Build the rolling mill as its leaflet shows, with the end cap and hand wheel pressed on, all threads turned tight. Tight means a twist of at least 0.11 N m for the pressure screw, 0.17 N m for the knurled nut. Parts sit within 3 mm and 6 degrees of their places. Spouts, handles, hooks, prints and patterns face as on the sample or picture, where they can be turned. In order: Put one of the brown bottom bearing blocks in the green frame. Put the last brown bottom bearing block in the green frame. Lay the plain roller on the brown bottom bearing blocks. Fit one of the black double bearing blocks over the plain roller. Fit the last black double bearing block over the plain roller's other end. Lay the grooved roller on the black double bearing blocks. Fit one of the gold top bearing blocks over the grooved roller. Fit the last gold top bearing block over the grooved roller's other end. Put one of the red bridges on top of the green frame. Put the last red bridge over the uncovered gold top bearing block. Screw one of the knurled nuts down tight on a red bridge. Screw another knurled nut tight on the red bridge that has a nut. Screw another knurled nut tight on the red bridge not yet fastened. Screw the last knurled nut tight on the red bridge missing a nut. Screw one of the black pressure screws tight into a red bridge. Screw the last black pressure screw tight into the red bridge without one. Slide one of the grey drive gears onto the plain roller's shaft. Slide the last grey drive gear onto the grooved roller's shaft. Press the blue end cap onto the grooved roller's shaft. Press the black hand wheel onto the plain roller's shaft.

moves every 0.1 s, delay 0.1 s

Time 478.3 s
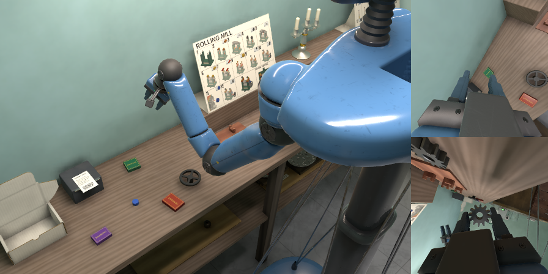C542 R572787577420540455560547436047e629753525 L452728555467585542575551457043e510736489

B500443500
B500442500
B500442500
B500442500
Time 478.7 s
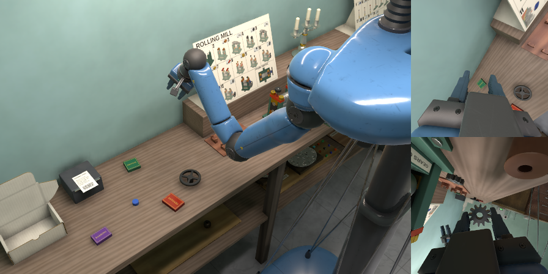C542 R592787593420540455560547436047e648753541 L472728571467585542575551457043e529736505

B500444500
B501447500
B501451500
B500455500
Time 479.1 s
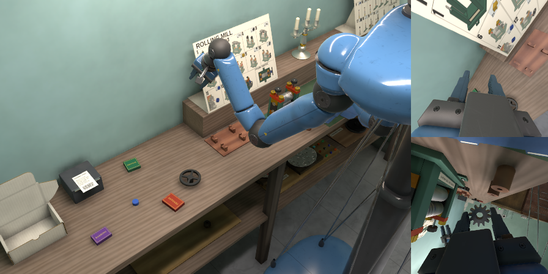C542 R611787609420540455560547436047e667753557 L492728587467584542575551457043e548736521

B500460500
B500466500
B500473500
B500481500
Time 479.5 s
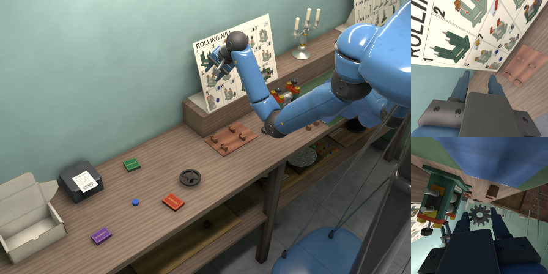C542 R626787621420540455560547436047e681753569 L506728599467585542575551457043e562736533

B500488500
hold
hold
hold
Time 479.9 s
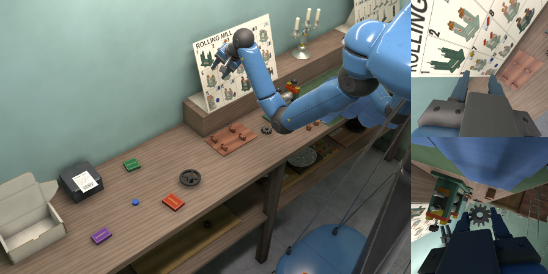C542 R630787625420540455560547436047e686753573 L510728603467585542575551457043e567736537

hold
hold
hold
hold
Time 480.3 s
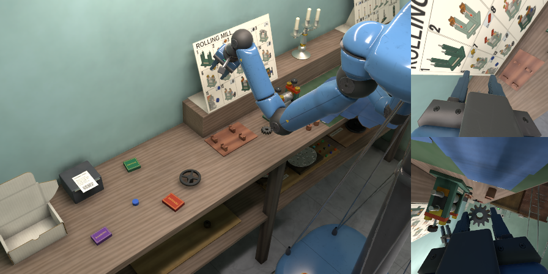C542 R629786624420540455560547436047e686753572 L509728602467585542575551457043e567736537

hold
hold
hold
R497500504499500500500
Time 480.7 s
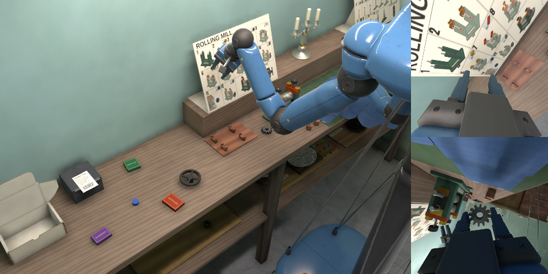C542 R630787625420540455560547436047e686753572 L510728603467585542575551457043e567736537

R493501510497500500500
R487502518494500500500
R481503525492501499500
R476504532490501498500
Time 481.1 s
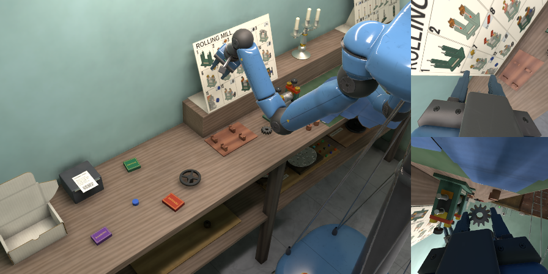C542 R626787629420538453560544434047e685752579 L510728602467584542575551457043e567736537

R473504536489500498500
R474504534490500499500
R478504528491501499500
R486503519494501499500
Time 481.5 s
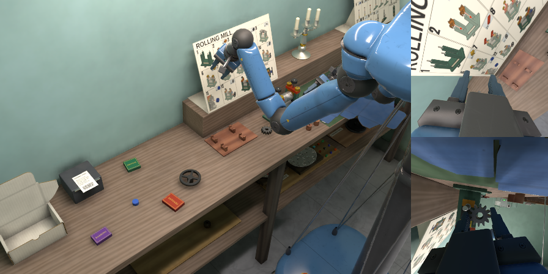C542 R615789644421531447561531428047e678746601 L510728602467585542575551457043e567736537

R492501512497500499500
hold
R499499501
hold
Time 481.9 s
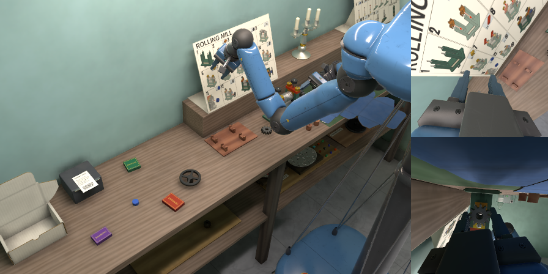C542 R610790650421529445561526426047e675740612 L510728603467585542575551457043e567736537

hold
hold
hold
R501499499
hold
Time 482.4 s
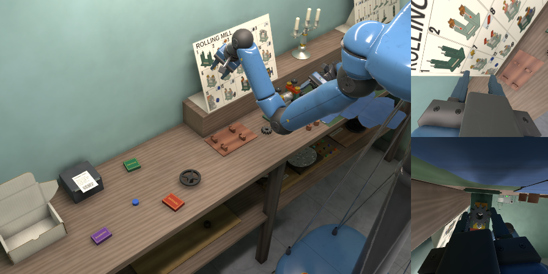C542 R610790650421529445561526426047e675740611 L510728603467585542575551457043e567736537

R501499500
hold
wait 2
R498500498
R496500496
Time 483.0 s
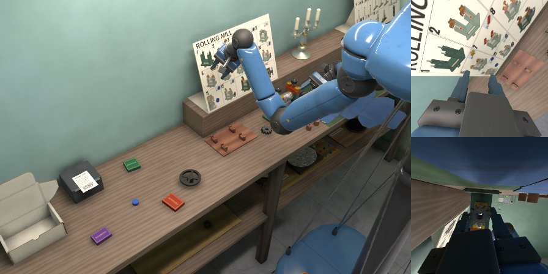C542 R611790650421529445561526425047e675740611 L510728602467585542575551457043e567736537

R494500494
R492499493
R492499494
R494499495
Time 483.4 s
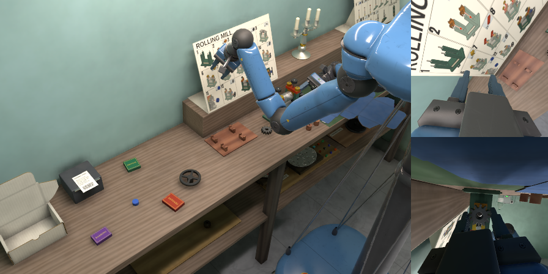C542 R608790648421529445561526425047e674741609 L510728602467585542575551457043e567736537

R494499494
R493500493
R490500492
R489500491
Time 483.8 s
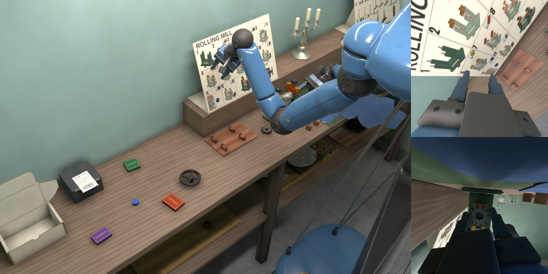C542 R605790645421529445561526425047e673742607 L510728602467585542575551457043e567736537

R490500491
R492500493
R494500495
R497500497
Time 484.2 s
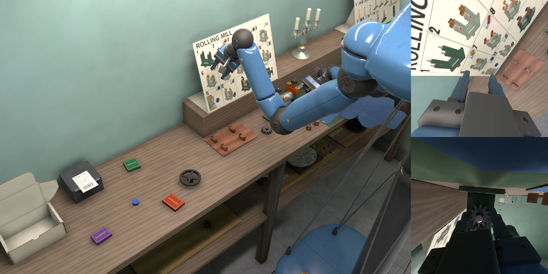C542 R600790642421529445561526426047e672744604 L510728602467585542575551457043e567736537

R498500498
hold
hold
hold
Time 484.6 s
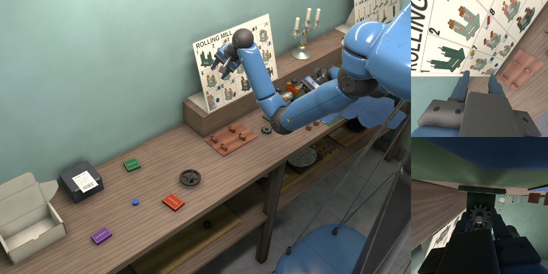C542 R600790641421529445561526425047e672744604 L510728603467585542575551457043e567736537

R499500499500500500521
hold
hold
hold
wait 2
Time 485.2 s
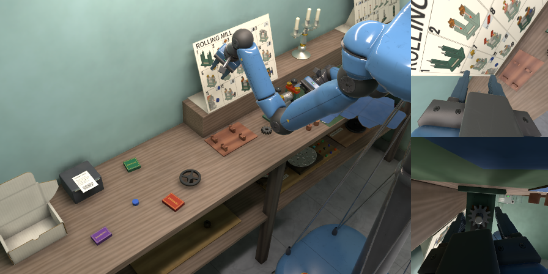C542 R599790641421529445561526425068e672744603 L510728602467585542575551457043e567736537

R501499501
R503499502
R507497505
R511494508501500500500
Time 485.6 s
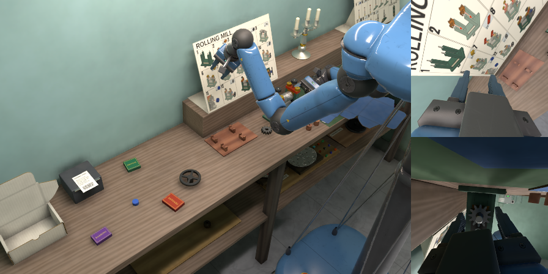C542 R600790641421529445561526425068e672744604 L510728602467585542575551457043e567736537

R511487509505500499500
R508477507509500499500
R504468503512499499500
R499462498515498498500
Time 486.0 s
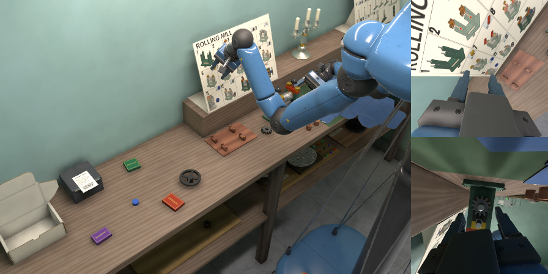C542 R604784645421533448561531427068e675745602 L510728603467585542575551457043e567736537

R494458496517498498500
R493456495518497498500
R493457495517496498500
R493457496517496497500
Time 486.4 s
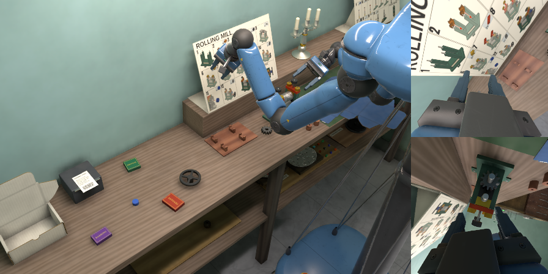C542 R603766644425549456565546440068e675748596 L510728602467585542575551457043e567736537

R491462493517496497500
R487470488517495497500
R482480481517494496500
R477491474517494495500
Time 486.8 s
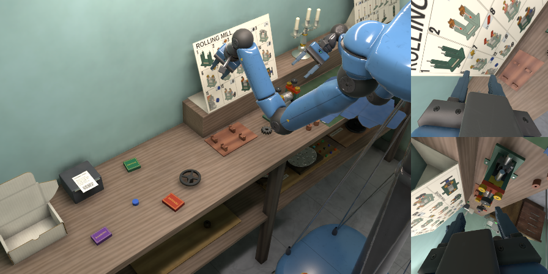C542 R598750640430563466571556458068e672747596 L510728603467585542575551457043e567736537

R473500470516494495500
R471504468516493495500
R471505467516493495500
R471505467515493494500
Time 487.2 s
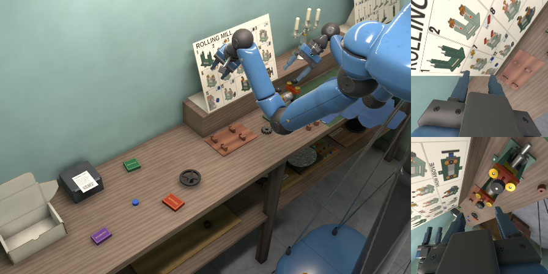C542 R587748628438576478579558480068e666748590 L510728602467585542575551457043e567736537

R472505467515492493500
R472504467515492493500
R472506468514492493500
R474509470514492492500
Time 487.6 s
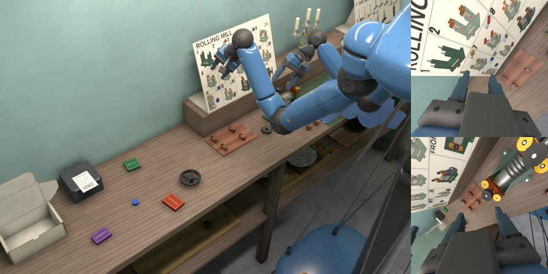C542 R574751613449585490586552503068e659747583 L510728602467585542575551457043e567736537

R479515475513491492500
R486523483513491492500
R493534491513491491500
R499542497512490490500
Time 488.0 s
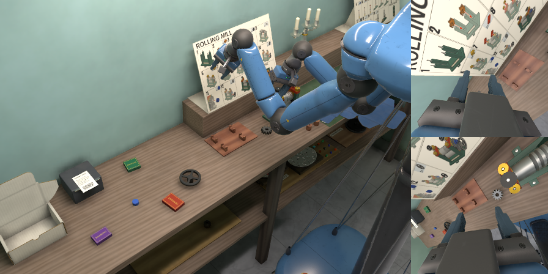C542 R564758602461592503589538525068e652746578 L510728602467585542575551457043e567736537

R502545501511490490500
R503546502511491490500
R503544502511491490500
R503540501509492490500
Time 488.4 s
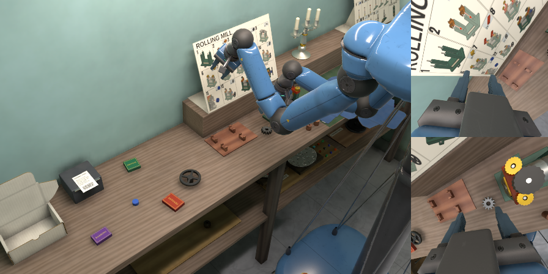C542 R564778602474595515589517543068e653747574 L510728602467585542575551457043e567736537

R502531501507494492500
R501520501505496495500
R501510500502498498500
hold
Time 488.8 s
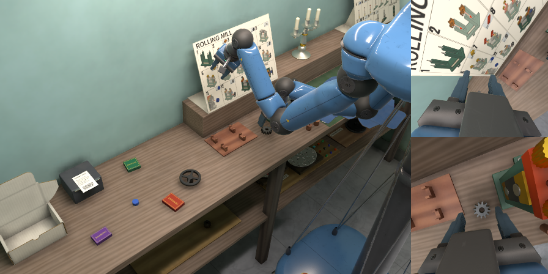C542 R565792602484596524585501553068e652746572 L510728602467585542575551457043e567736537

R500500500500499500500
hold
hold
R501503500
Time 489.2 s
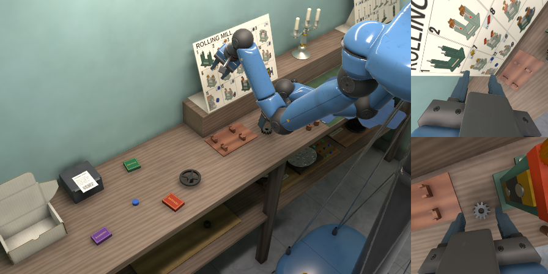C542 R565793602484596524584500554068e652746572 L510728602467585542575551457043e567736537

R501507501
R502514501
R502518501
R501518500
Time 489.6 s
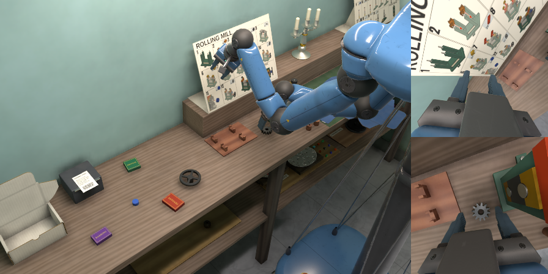C542 R566796603484596524584500554068e653747572 L510728602467585542575551457043e567736537

R500515500
R500510500
R501505500
R501502500
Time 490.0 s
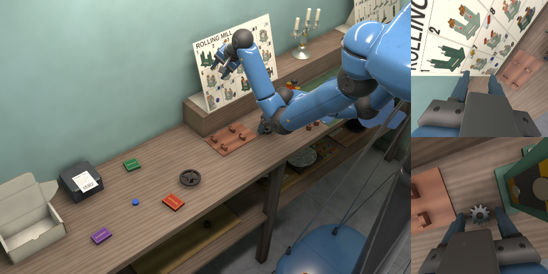C542 R566803603484596524584500554068e653747572 L510728602467585542575551457043e567736537

R500501500
hold
hold
R500499500501500500460
